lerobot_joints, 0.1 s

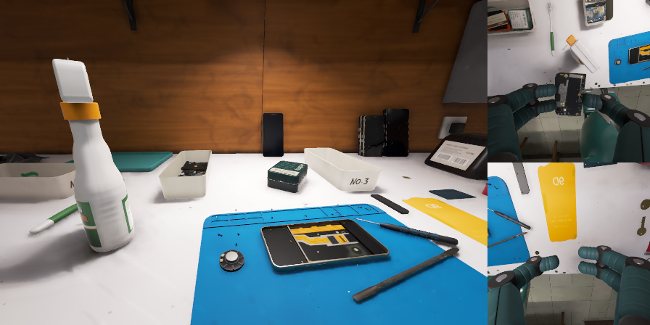R joints 65 109 -35 129 -77 82 -51, 381 -358 863, 0 -3 -100, 12 -99 3, 24, tips 0 -21 129, 12 20 131, -12 20 131. L joints 129 91 -59 125 -55 108 -23, 357 245 1044, 0 2 -100, -8 -100 -2, 32, tips 0 26 129, 12 -23 130, -12 -24 130. Torso joints 360. Base. Head 3 17. Camera 185 5 927, 95 5 -30, 5 -100 0
{"right_j1.pos": 65.4, "right_j2.pos": 109.0, "right_j3.pos": -34.5, "right_j4.pos": 129.0, "right_j5.pos": -77.3, "right_j6.pos": 81.8, "right_j7.pos": -51.3, "right_grip.pos": 19, "right_thumb_x.pos": 0.0, "right_thumb_y.pos": -21.0, "right_thumb_z.pos": 129.4, "right_index_x.pos": 11.5, "right_index_y.pos": 20.1, "right_index_z.pos": 131.2, "right_middle_x.pos": -11.5, "right_middle_y.pos": 20.1, "right_middle_z.pos": 131.1, "left_j1.pos": 128.7, "left_j2.pos": 90.8, "left_j3.pos": -58.7, "left_j4.pos": 124.9, "left_j5.pos": -54.9, "left_j6.pos": 107.9, "left_j7.pos": -23.3, "left_grip.pos": 26, "left_thumb_x.pos": 0.0, "left_thumb_y.pos": 26.1, "left_thumb_z.pos": 129.1, "left_index_x.pos": 11.5, "left_index_y.pos": -23.4, "left_index_z.pos": 130.1, "left_middle_x.pos": -11.5, "left_middle_y.pos": -23.5, "left_middle_z.pos": 130.1, "t1.pos": 360.3, "forward.pos": 0.0, "left.pos": 0.0, "turn_left.pos": 0.0, "pan.pos": 2.9, "tilt.pos": 17.2}

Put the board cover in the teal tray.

{"right_j1.pos": 65.4, "right_j2.pos": 108.9, "right_j3.pos": -34.5, "right_j4.pos": 129.0, "right_j5.pos": -77.3, "right_j6.pos": 81.8, "right_j7.pos": -51.2, "right_grip.pos": 19, "right_thumb_x.pos": 0.0, "right_thumb_y.pos": -20.9, "right_thumb_z.pos": 129.3, "right_index_x.pos": 11.5, "right_index_y.pos": 20.2, "right_index_z.pos": 131.1, "right_middle_x.pos": -11.5, "right_middle_y.pos": 20.2, "right_middle_z.pos": 131.0, "left_j1.pos": 128.6, "left_j2.pos": 90.9, "left_j3.pos": -58.7, "left_j4.pos": 124.9, "left_j5.pos": -54.8, "left_j6.pos": 107.9, "left_j7.pos": -23.4, "left_grip.pos": 23, "left_thumb_x.pos": 0.0, "left_thumb_y.pos": 24.5, "left_thumb_z.pos": 128.8, "left_index_x.pos": 11.5, "left_index_y.pos": -21.4, "left_index_z.pos": 130.4, "left_middle_x.pos": -11.5, "left_middle_y.pos": -21.7, "left_middle_z.pos": 129.5, "t1.pos": 360.3, "forward.pos": -0.7, "left.pos": 33.0, "turn_left.pos": -0.5, "pan.pos": 3.0, "tilt.pos": 17.2}
